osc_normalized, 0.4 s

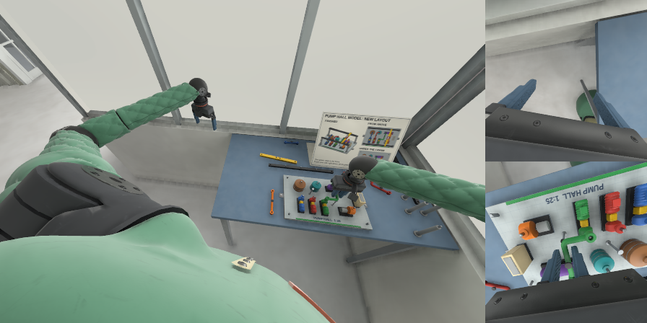R 639 -160 80, 0 -1 -100, -38 92 -1, 21. L 658 589 169, 0 0 -100, 0 -100 0, 110. Base. Camera 128 41 754, 54 31 -78, 50 -86 0

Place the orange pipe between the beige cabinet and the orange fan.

[-0.043, 0.068, 0.145, 0.000, 0.000, 0.000, 0.61, 0.000, 0.000, 0.000, 0.000, 0.000, 0.000, -1.00, 0.000, 0.000, 0.000]
